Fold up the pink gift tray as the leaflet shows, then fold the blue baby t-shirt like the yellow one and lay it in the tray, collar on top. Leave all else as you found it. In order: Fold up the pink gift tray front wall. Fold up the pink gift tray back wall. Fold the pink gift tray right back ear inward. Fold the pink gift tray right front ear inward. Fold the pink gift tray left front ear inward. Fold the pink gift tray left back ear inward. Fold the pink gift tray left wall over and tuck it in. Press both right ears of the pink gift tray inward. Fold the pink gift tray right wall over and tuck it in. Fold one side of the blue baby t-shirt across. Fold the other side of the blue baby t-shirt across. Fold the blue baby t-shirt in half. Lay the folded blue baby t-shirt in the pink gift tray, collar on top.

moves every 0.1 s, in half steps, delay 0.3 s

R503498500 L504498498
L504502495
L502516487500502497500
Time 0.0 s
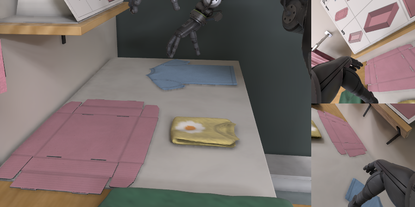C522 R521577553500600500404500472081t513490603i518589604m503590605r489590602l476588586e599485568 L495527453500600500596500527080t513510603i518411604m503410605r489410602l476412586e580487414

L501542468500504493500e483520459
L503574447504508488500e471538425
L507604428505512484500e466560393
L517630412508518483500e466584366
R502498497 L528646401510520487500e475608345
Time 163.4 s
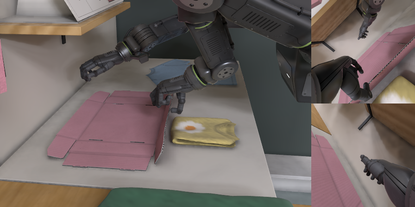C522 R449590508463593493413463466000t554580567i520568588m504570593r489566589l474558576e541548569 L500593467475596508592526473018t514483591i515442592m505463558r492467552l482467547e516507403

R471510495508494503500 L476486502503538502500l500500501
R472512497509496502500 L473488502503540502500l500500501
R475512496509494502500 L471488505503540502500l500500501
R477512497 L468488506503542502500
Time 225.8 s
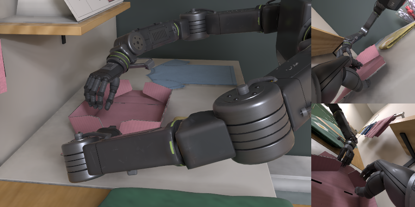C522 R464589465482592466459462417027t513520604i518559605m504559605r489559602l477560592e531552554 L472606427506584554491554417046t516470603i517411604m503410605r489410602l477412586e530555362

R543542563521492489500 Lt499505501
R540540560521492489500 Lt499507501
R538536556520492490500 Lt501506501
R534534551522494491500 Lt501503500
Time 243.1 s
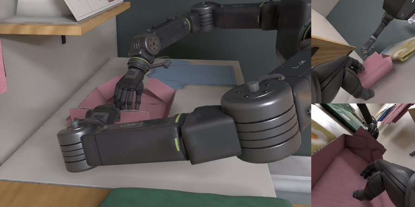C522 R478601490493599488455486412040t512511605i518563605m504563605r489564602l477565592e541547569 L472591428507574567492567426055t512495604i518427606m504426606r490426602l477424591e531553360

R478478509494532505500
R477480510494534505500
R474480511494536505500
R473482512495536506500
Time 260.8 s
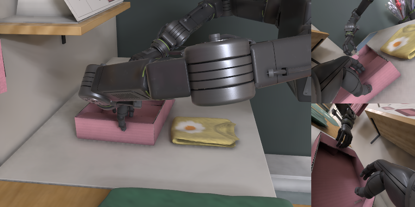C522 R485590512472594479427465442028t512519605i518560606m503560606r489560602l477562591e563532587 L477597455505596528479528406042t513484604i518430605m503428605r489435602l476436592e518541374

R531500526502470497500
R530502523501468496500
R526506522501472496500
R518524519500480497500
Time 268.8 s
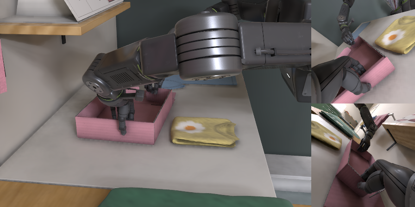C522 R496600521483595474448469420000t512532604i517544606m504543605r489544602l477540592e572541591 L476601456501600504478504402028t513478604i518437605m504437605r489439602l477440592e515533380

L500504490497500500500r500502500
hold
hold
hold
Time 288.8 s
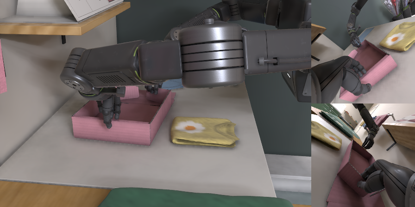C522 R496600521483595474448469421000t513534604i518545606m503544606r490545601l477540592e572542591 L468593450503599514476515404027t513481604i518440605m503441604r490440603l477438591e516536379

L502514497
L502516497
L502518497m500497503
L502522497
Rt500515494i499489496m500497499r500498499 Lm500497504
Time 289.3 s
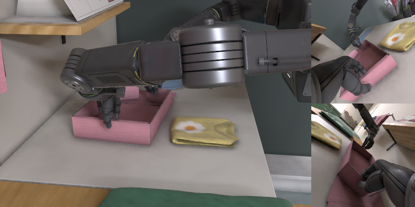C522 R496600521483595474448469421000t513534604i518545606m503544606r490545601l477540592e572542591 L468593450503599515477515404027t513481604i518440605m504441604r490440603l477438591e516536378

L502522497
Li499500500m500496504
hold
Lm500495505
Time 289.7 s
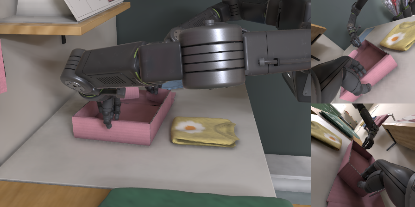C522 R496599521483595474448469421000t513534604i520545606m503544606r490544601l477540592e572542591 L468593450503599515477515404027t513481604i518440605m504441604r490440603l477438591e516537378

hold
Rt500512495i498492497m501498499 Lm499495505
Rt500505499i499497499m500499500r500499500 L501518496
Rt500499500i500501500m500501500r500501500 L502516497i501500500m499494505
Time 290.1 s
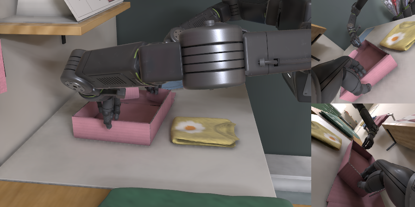C522 R496599521483595474448469421000t513534604i520545606m503544606r490544601l477540592e571542591 L468593450503599515476516404027t513481604i517440605m503441604r490440603l477438591e516537378

Rt500499500l500502500
Rt500498500i500502500m500502500r500502500l500503500 L502516497
Rt500498500i500502500m500503500r500503500l500503500
R500498500t500495500i500506500m500506500r500506500l499505500
R500480500t500489500i500512500m500511500r500509500l499515501 Lm500493504
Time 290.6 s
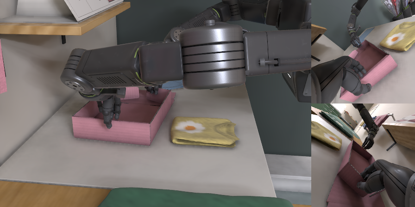C522 R496600521483595474448469421002t513532604i520547606m503546606r490546601l477541592e572542591 L468593450503599515476516404027t513481604i518440605m503441605r490440603l477438591e516537378

R500462500t500485500i499515499m500512499r500512501l499518500 L501516498
R499452502502502501500t500482500i498516499m501516499r500516501l500521500 Lm500493503
R500456503502506501500t500481500i498516499m501515500r500518501l500520499
R500466503501512498500t500481500i499517499m501518500r500521500l499519498e509470502
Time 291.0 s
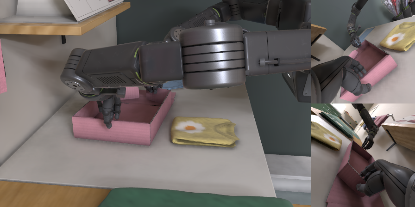C522 R496597521483595474448469421022t513522604i520557606m503556606r490555601l476555592e572541591 L468593450503599515477515404028t513481604i518440605m503441606r490440603l477438591e516537378

R499476504502520497500t500483500i500518500m500520500r500520500l500516496e506462499
R495484506504526495500t500484499i500517499m500520500r500518500l501513494e504466498 Le494498508
R494486505505530494500l501509495e501474498
R492488507505532494500e501482498
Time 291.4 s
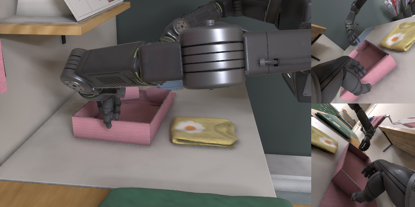C522 R496591522482595476441470425072t513497605i518582606m503580606r490582603l476581590e574536592 L468593450503599515477515404028t513481604i518440605m503440605r490440603l477438591e516537378

R490490507505534494500e498490499
R487492510504536495500
R487492510505538496500
R486494512505538496500
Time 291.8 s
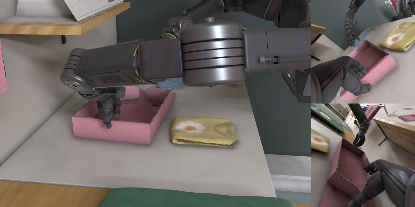C522 R495589523482597482429474434081t513490603i518589604m503590606r490590603l477588585e574533591 L468593450503599515476515404028t513481604i518440605m503440605r490440603l477438591e516536379

R487496510505538496500
R484496511504538495500
R486498509502538494500 Lm500493503
R486500512502540494500
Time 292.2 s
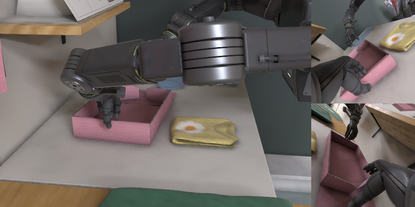C522 R492588526481598489415478452081t513490603i518589604m503590606r490590603l477588585e574533591 L468593450503599515476515404028t513481604i518440605m503440605r490440603l477438591e516535379

R485504513500538493500
R485506513502538491500
R486506512502538491500
R487510510503538492500e471494488
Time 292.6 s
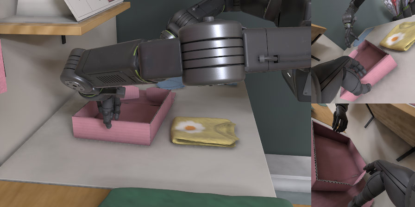C522 R490588528483598494406482472081t513490603i518589604m503590606r490590603l477588585e571534590 L468593450503599515477515404028t513481604i518440605m504440605r490440603l477438591e516535379

R487510510502536494500e469494484 Lm499494503
R488512509502534494500e469494484
R490514507502532494500
R494514505502532494500
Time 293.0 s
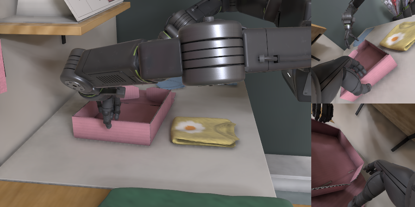C522 R488590530487599498401486490081t513489603i518589604m503590606r490590603l477588585e566533588 L468593450503599515477515404028t513481604i518440605m504440605r490440603l477438591e516535379

R495516504502530494500
R496526499500528493500
R495538494500524493500
R496550489499520494500
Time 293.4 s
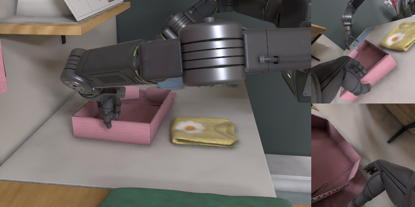C522 R487592531490600501401490511081t513489603i518589604m503590606r490590603l477588585e562533586 L468593450503599515476515404028t513481604i518440605m503440605r490440603l477438591e516536379

R495554486499516494500
R498542489500512497500
hold
R500508497500502500500
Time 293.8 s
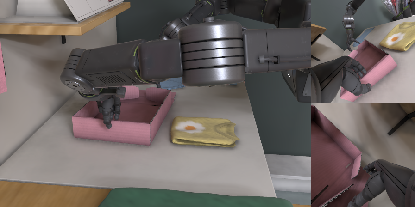C522 R486600530494600501403494522081t513489603i518589604m503590606r490590603l477588585e556536583 L468593450503599515476515404028t513481604i518440605m503440605r490440603l477438591e516536379

hold
hold
hold
R498502489e489492492
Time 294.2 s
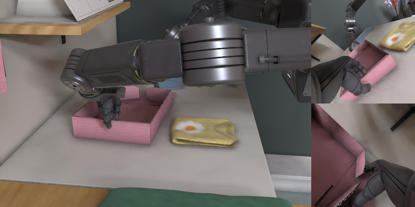C522 R486602529494600501403494524081t513489603i518589604m503590606r490590603l477588585e554537581 L468593450503599515476515404028t513481604i518440605m503440605r490440603l477438591e516536379

R496502479e481494485
R493502470
R491502463
R489502459
R488504456
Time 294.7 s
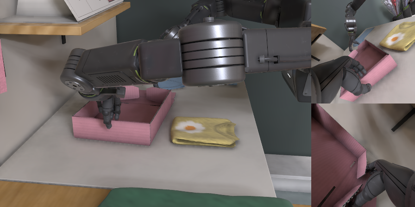C522 R485602526495600501403494524081t513489603i518589604m503590606r490590603l477588585e552536580 L468593450503599515476515404028t513481604i518440605m503440605r490440603l477438591e516536379

R488502453
R489502452
R488500450
R489502452e463498459
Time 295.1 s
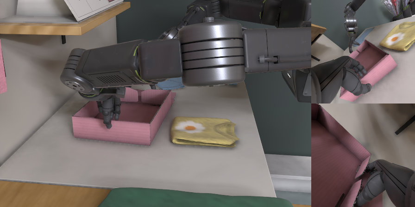C522 R483603519495600501403495524081t513489603i518589604m503590606r490590603l477588585e547537575 L468593450503599515476515404028t513481604i518440605m503440605r490440603l477438591e516536379

R489502452
R489500452
R490500454e469490459
R490500457e470482457
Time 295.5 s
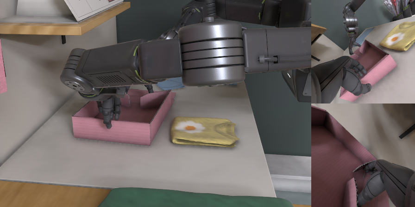C522 R481603511495600501403495524081t513489603i517589604m503590606r490590603l477588585e541537569 L468593450503599515476515404028t513481604i518440605m503440605r490440603l477438591e516535379

R491500463e475478461
R493498467i501502500e478490466
R494500478
hold
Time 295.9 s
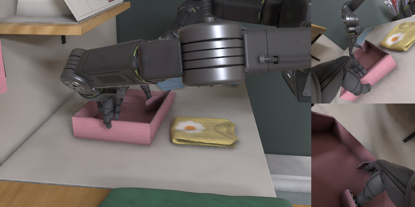C522 R480603504495600501403494524081t512490603i517588604m503590606r490590603l477588585e536535563 L468593450503599515476515404028t513481604i518440605m503440605r490440603l477438591e516536379

hold
Ri500501500
hold
hold
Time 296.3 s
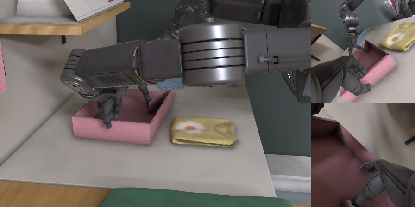C522 R479603501495600501403494524081t512490603i518590604m503590606r490590603l477588585e534534560 L468593450503599515476515404028t513481604i518440605m503440605r490440603l477438591e516536379

Lm500495502
Rl500498501
Rt500496499i500504498m500502499r500501499 Lm500495503
Rt500489495i500511494m500508495r500505497l500501500 L503514500m500496503
Rt501483490i500516490m500512492r500509494l499507495
Rt501483488i500518488m500518488r500517489l498513490
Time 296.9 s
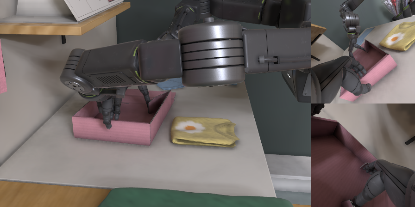C522 R479603501495600501403494524081t512490603i518590604m503590606r490590603l477587586e534535560 L468593450503599515476515404028t513481604i518440605m504439605r490440603l477438591e516536379

Ri500513490m500513490r500513491l498514487
Rt499494494i500509492m500509493
Rt499496496i500504494r500506495l499507493 Lm500496504
Rt499497496i500506491
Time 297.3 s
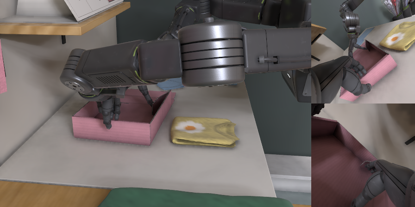C522 R479603501495600501403494524081t513473593i518603597m503605596r490603595l476594581e534535560 L468593450503599515476515404028t513481604i518440605m504440605r490440603l477438591e516536379

Rt497498496i501507489l499503496
R504500498i500503496l499503496
R509502494t499498497i500501499 Lm499496503
R513502492t501498498i500498503
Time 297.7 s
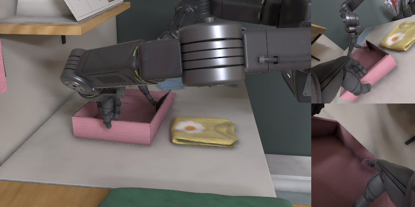C522 R479603501495600501403494524081t512469589i518611588m503611591r490611588l475603572e534535560 L468593450503599515476515404028t513481604i518440605m504440605r490440603l477438591e516536379

R513502492t503498498e496488489
R509500494t503498498i500499502e496482489
R505500496t503498499e495478486
R497500500t503498499
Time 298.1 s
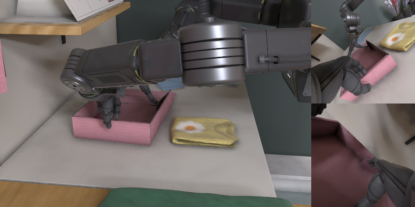C522 R481604500494600501403494524081t511469588i517611588m503611591r490611588l474605571e534534560 L468593450503599515476515404028t513481604i518440605m503440605r490440603l477438591e516536379

R489500504
R480500507t501498498
R474500511t499499499 Lm500496503
R474500511t498500499
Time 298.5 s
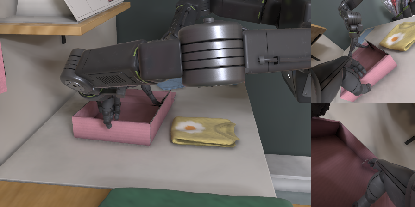C522 R481604500495600501403494524081t514469589i517610589m503611591r490611588l474605570e534531558 L468593450503599515476515404028t513481604i518440605m503440605r490440603l477438591e516536379

R477500507t498500500
R484500505i501500500
hold
hold
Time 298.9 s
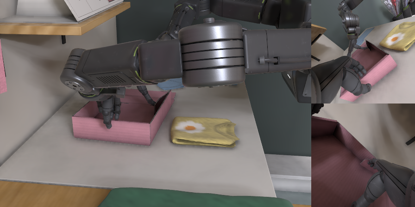C522 R477604502495600501403495524081t513469589i517610590m503611591r490611588l474605570e534532558 L468593450503599515476515404028t513481604i518440605m503440605r490440603l477438591e516536379

hold
R508500506t501501501i500499501m500498501r500498501l501498502
R517500511t501506506i500494506m500493506r500493506l502494507
R523500520t500511509i499489509m500488509r500488509l502490510 Lm500496502
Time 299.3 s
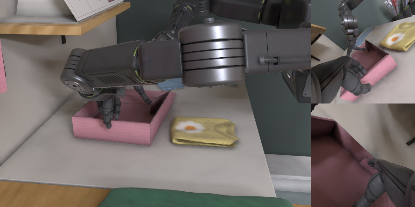C522 R475604502495600501403495524081t512469589i518610590m503611591r490611588l474605570e534532558 L468593450503599515476515404028t513481604i518440605m503440605r490440603l477438591e516536379

R522500527t500511508i500488509m500488509r500488509l501489510
R522500534i500486509m500487508r500487508l501489509e519494527
R520500540t500504502i500493504m500489506r500492505l500496503e523492530
R517498543t500504502i500492504m500494503r500495503l500496503
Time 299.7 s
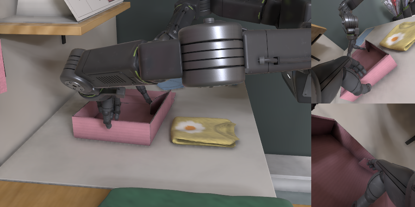C522 R478604504494600501403494524081t513476596i518602597m503602598r490602595l476597579e536532561 L468593450503599515476515404028t513481604i518440605m503440605r490440603l477438591e516536379

R516498545t500505503m500496502r500496502
R515498547t500507504
R513498545t500508502i500493502m500495501 Lm499496503
R512498544t501526503i500486503m500491501
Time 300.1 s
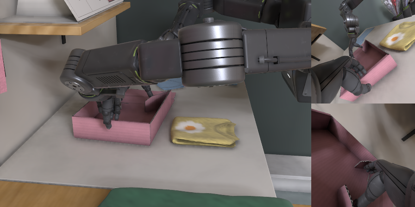C522 R481603510494600501403494524081t512484600i518590604m503591605r490592601l477589585e540531567 L468593450503599515476515404028t513481604i518440605m504440605r490440603l477438591e516536379

R511498541t501525503
R509496537t501513502i500498500m500498500
R507496533t500500502i500508499m500503500 Lm500497504
R507494530502492501500t500501498i500496497m500486499r500480501l500485506e527492523
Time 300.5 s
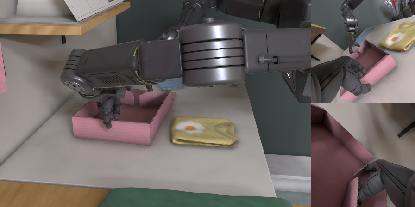C522 R483603518494600501403494524069t513499604i518577608m504584606r490590602l476588586e545531573 L468593450503599515476515404028t513481604i518440605m503440605r490440603l477438591e516536379

R508492529501484506500t499496497i500499497m500490499r500486501l500489505e534494528
R506494522501484506500t499492497i500503497m500497499r500495500l500495502 Lm500496503
Rt500485499i500514499m500511500r500509499l500507497
Rt500483498i500516499m500516500r500511499l500510495
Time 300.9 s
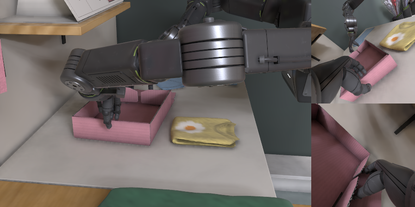C522 R485602524494600501403494522053t513509607i517572607m504577606r490580603l476581589e550530577 L468593450503599515476515404028t513481604i518440605m503441605r490440603l477438591e516536379

Rr500509499l500508496
Rr500506499 L500500500500500500500
Rr500503500 Lm500495503
hold
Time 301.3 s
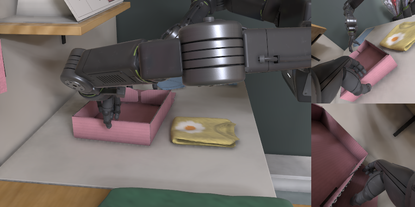C522 R485602526492600501402492516081t513493604i517587605m503586606r490586602l476585587e552530579 L468593450503599515476515404028t513481604i518440605m503441606r490440603l477438591e516536379

Lm499496501
Lm499500499
Lm500503498
R504496505500494503500 L504500498m500503498
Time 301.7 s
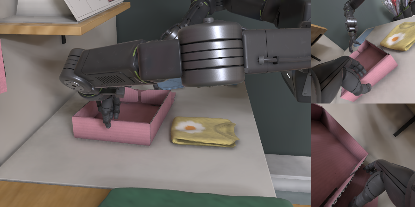C522 R485602526492600501402492516081t513489603i518589604m503590605r490590602l476588585e552530579 L468593450503599515476516404030t513481604i518440605m503436608r490440603l477438591e516536378

R506494515501486506500 L502504497m500502498
R507490523500480507500 L502508497
R511488528501474508500 L502510497m500502499
R511488528500470510500 L502510497
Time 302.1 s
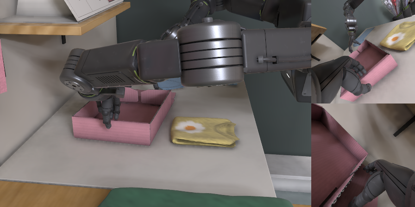C522 R485601527491600501401491513081t513489603i517589604m503590605r490590602l476588585e554530580 L468593450503599515476515404029t513481604i518440605m503439606r490440603l477438591e516535378

R513490530500468510500e559518538 Lm501503500
R513490530499466512500e560522533
R513488530498466513500 Lm501504500
R513488530495464514500
